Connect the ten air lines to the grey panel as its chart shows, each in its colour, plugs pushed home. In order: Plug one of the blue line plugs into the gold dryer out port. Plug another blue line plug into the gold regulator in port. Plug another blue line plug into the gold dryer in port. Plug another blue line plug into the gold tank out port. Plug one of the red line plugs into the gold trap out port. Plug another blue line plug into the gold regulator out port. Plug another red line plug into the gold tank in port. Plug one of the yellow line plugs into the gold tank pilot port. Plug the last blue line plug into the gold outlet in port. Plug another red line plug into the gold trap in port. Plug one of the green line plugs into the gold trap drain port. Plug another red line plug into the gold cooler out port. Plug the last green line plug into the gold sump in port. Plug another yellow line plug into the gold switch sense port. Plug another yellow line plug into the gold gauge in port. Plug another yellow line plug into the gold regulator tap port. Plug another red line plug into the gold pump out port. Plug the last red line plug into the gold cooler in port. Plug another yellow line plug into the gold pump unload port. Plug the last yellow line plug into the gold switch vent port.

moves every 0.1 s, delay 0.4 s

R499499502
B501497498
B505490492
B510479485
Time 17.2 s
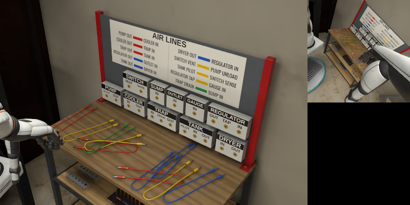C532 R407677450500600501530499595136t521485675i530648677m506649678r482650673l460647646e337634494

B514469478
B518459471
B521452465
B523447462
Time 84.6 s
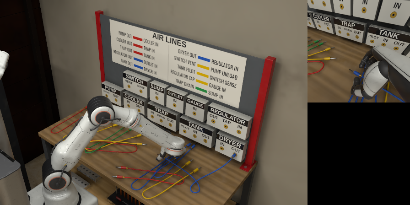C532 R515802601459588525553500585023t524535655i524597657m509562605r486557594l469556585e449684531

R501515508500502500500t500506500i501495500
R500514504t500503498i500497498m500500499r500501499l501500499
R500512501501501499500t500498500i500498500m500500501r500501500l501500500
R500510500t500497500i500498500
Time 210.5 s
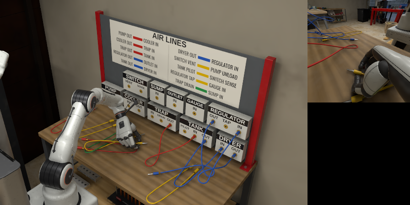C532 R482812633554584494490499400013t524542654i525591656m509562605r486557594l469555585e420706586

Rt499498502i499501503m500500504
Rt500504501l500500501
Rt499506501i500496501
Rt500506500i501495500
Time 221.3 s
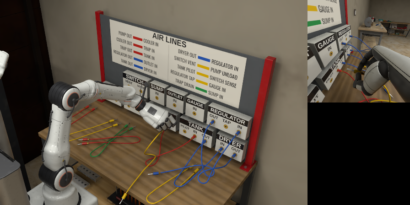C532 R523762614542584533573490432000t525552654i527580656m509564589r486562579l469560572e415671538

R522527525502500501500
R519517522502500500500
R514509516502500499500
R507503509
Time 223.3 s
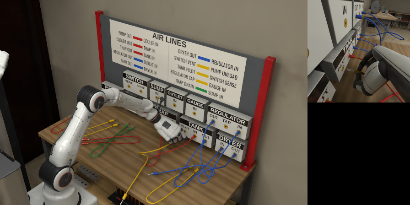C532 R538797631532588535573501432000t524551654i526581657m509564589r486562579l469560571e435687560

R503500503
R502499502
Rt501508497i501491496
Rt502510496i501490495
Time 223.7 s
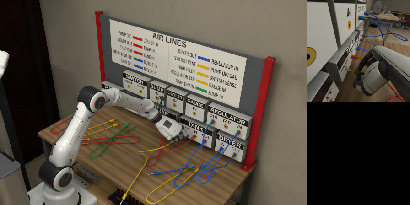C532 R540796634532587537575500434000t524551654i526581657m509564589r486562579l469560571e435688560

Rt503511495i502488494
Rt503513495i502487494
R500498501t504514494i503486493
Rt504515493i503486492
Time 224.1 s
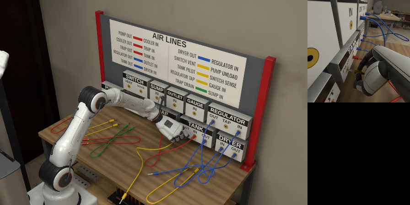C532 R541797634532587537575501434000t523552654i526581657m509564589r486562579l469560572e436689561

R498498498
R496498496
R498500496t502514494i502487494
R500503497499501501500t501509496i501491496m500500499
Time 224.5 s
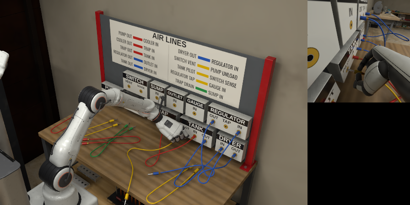C532 R541797634532587538575500434000t523552654i526580657m509564589r486562579l469560571e436689561

R502502499t501507497i500493497
R502500501499501501500i501493497
R503499503
R503499505m500500501
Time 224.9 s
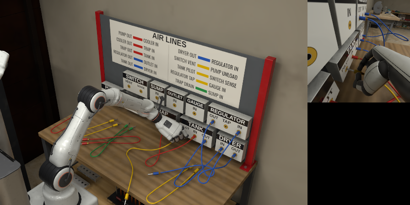C532 R540797634532587538575500434000t524552654i526580656m509564589r486562579l469560572e435688560

R502499503
hold
hold
hold
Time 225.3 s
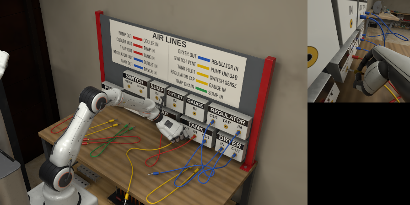C532 R541798634532588536574501433000t524552654i526580657m509564588r486562579l469560572e437690562

hold
R500497502
R500495504
R502496506
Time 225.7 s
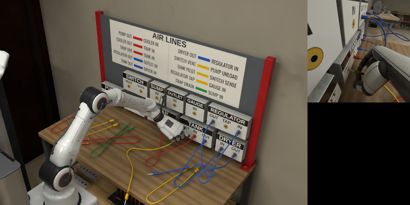C532 R542798635532588536574500433000t524552654i526581657m509564589r486562579l469560572e437690562

R504498505i502492496
R504499504t502509496i502490495
Rt503511495i502489494
R501500501t503512495i502488494
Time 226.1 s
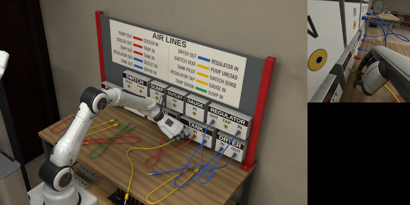C532 R542797636532588536574501433000t524552654i526581657m509564589r486562579l469560572e437691562

Rt503513494i502487493
Rt503515493i503485492
hold
Rt503517492i503483491
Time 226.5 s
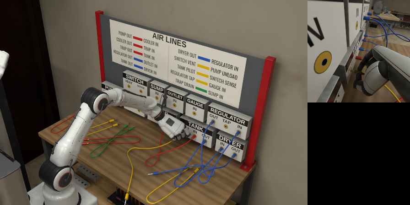C532 R543797637532588536574501433000t524552654i526580657m509564589r486562579l469560572e438692563

Rt504519491i503482490
Rt504519490i504481489
R501499502
R503498505
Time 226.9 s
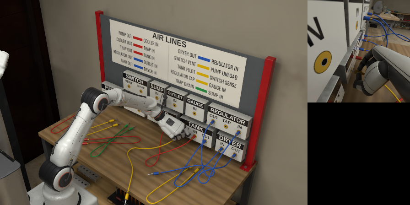C532 R543797637532588536574501433000t524552654i526580657m509564589r486562579l469560572e438692563

R504498506
R505499507
R506499508
R507498510
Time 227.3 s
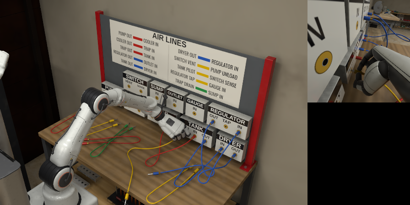C532 R543797638532588536574501433000t523553654i527580657m509564589r486562579l469560572e438692564

R507499511
R506499509
hold
hold
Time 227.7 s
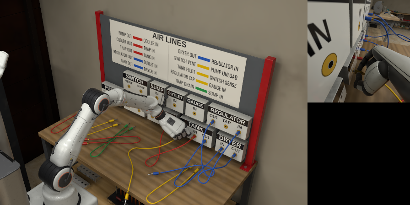C532 R544797639532588536574501433000t522553654i526580656m509564589r486562579l469560572e439693565

hold
R502499503t503510496i502490495
R501499501t501500500i500499500
R501499500t500499500i500501500
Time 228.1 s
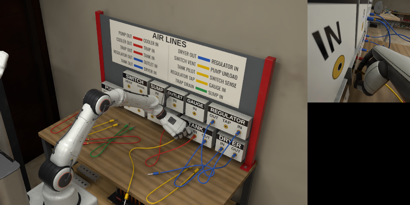C532 R546797641532588536574501433000t522553654i526580656m509564589r486562579l469560572e440695566

Rt500498500i500502500
R500500501t500498500i500502500
Rt500498500i499502500
R499499499t501493501i498507500m500498506r500498505l501498505
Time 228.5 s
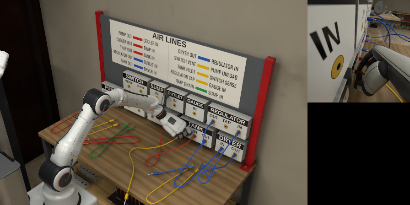C532 R546797641532588536574501433000t522551654i526581657m509564589r486562579l469560572e439695565

Rt502495501i498507500m500497510l500498504
R499499498i499505500m500497511r500497509l501497508
Rt502500500i500501500m500500509r500500506l500499503
Ri500499500m500501506r499501505l502497505
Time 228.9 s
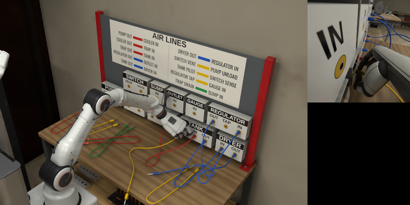C532 R546797641532588536574500433004t521549654i526584657m509564589r486562579l469560572e440695566

Rm500500503r500500503l501498504
Rm500500502r500500503l501499505
Rr500499502l500500502
R496495495t500494500i500505500r500499502l500501502
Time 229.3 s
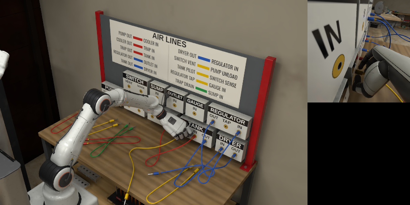C532 R546797641532588536574500433010t524545655i525590657m509561602r486559589l469557579e439695565

R491489488t499491500i499508499
R487484481499495500500r500499501
R486484476498488499500i499503500r500499501
R486487474497484499500t500499500
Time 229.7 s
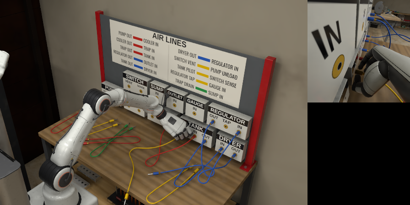C532 R546797641532588536574500433010t524545655i525590657m509561605r486559592l470555584e439695565

R486491475498482500500
R487493475498482500500
R488495475499482500500
R488496476499482500500
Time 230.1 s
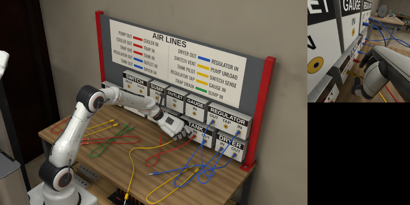C532 R541791634530588537580499440022t523536655i524597656m509562605r486558593l470555585e434686558

R489498475500482500500
R489499474500482500500
R489500474500482500500
R489500475501482500500
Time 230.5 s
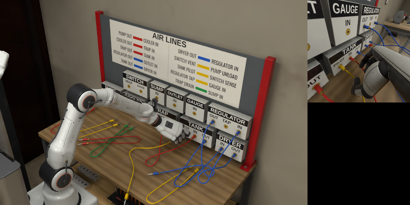C532 R534788622518589542594497467022t524536655i524597657m509562605r486557594l470555585e428677545

R489501475501483501500
R489502474501483501500
R489503475501482502500
R489504475502482502500
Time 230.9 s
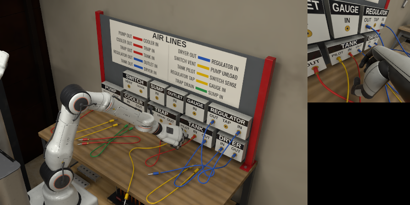C532 R529788612506589545600496494022t524536655i524597657m509562605r486557594l470555585e424672534

R490504475502482502500
R491503477502482502500
R492503478501482502500
R493504479501482502500
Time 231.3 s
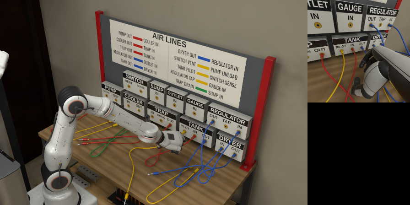C532 R524789602492588546598497521022t524536655i524597657m509562605r486557594l470555585e423671527

R493504480502482503500
R493504481502482502500
R494504483501482502500
R494504484501482502500
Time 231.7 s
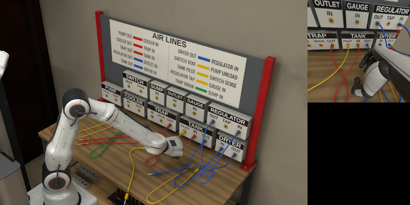C532 R519790592478587544588498547022t524536655i524597657m509562605r486557594l470555585e427671523

R495504485501482502500
R495505487501482502500
R496505489501482501500
R496505490501481501500
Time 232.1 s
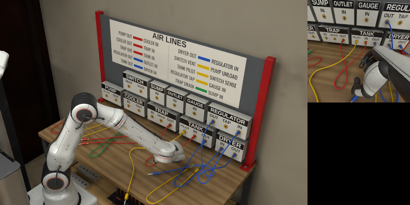C532 R515792583465585538573499569022t524536655i524597657m509562605r486557594l470555585e435675521

R496504490500481501500
R496505491500482501500
R496505492500482501500
R496505493500482501500
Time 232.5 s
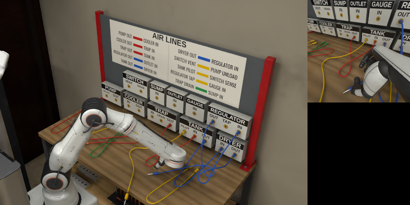C532 R512794577455584529551498586022t524536655i524597657m509562605r486557594l470555585e445679520

R496506494500482500500
R496507496499482500500
R496507497499482501500
R497508497499484501500
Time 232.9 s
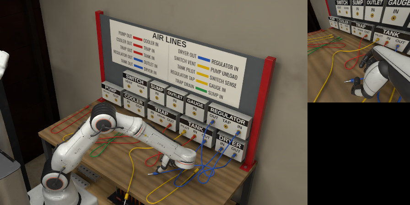C532 R510796573448584517529499596022t524536655i524597657m509562605r486557594l470555585e453686521

R498509498499489501500
R498507500499494501500
R499503500500497501500
hold
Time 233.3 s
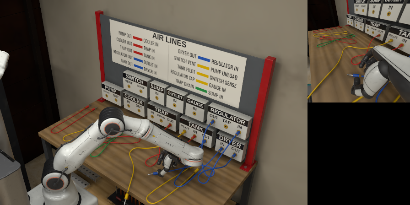C532 R508799570446584500498499600022t524536655i524597657m509562605r486557594l470555585e460692524

hold
hold
hold
hold
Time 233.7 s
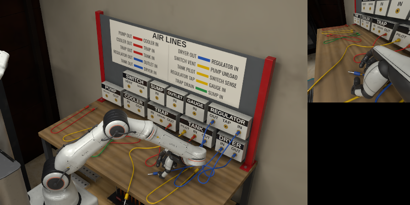C532 R508802569445583494489500599022t524536655i524597657m509562605r486557594l470555585e464697526

R498499501
hold
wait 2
R496506506500498500500t501506500i501495500
R493513511500496499500
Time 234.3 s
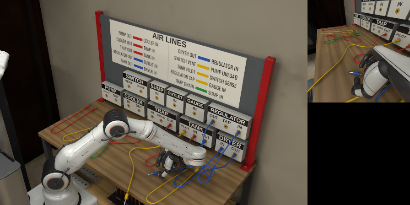C532 R508802570445583494489500599022t524536655i524597657m509562605r486557594l470555585e464697526

R494516509500496499500i501495500
R497516504i500495500
R498515501500499500500i500495500
R499512500t500501500i501495500
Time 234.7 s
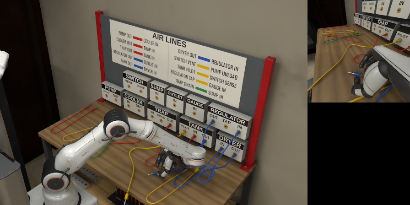C532 R507803570445583494488500599020t524537655i524596657m509562605r486557594l470555585e465697527

R499507500t500503500i501495500
Rt500504500i501495500
Rt499504500i500495500
Rt499504500i500495500
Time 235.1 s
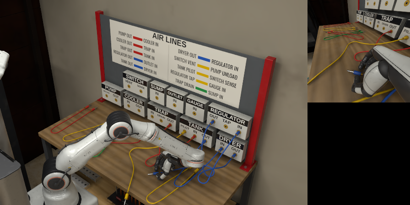C532 R506811573445583491484500599012t525542655i525589657m509562605r486557594l470555585e467701529

Rt499504500i500495500
Rt499504500i500495500
Rt499499500i500499500
Rt500505498i501494497m500500499r500500498l501500498
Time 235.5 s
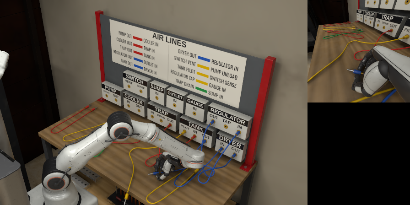C532 R506812573446584491484500599005t525546654i526583657m509562605r486557594l470555585e468702529

R498499500t500511495i502489494m500500496r500500496l501500496
R499492500501500499500t501516493i503485492m500500495r500500496
R500482502501500497500t501513495i502488494m500500495r500500496l501501496
R503469503501504494500t501509497i502492496m500500495r500500496l501501496
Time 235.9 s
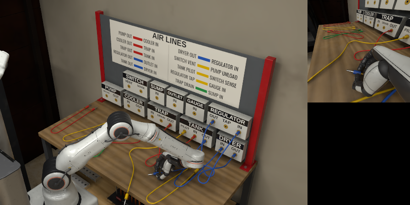C532 R506812573446584491484500599002t525548655i526580657m509562605r486557594l470555585e467701529

R505460503502509493500t500507498i501494498m500500496r500500496
R509458501503516492500i501493497m500500496r500501496l500501497
R512460501504522492500m500500496r500501496l500501497
R513463501504524492500t501508497m500500496r500501496l500501497
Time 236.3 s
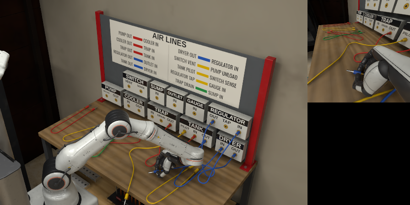C532 R507807574448585492485500599000t525549654i526578656m509562599r486557589l470556580e466699529

R513465502504525492500t502509496i502491495m500500496r499501496l500501497
R512467503504525493500t501511495i502490494m500501497
R512468503504525493500t501512494i502488493r499502498l500501498
R512469503504524493500t502513494i503487493m500502498l500501499
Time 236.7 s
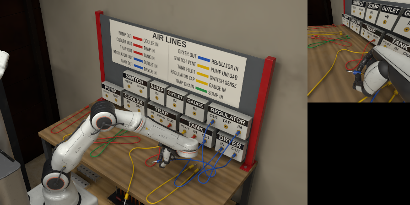C532 R512790576459591509511496599000t524549655i526578657m509562594r486558584l470558576e452685524

R512469504504524492500t502515493i503486492r500502499
R512469505504525492500r500502499
R512469506504525493500
R512468507505524493500
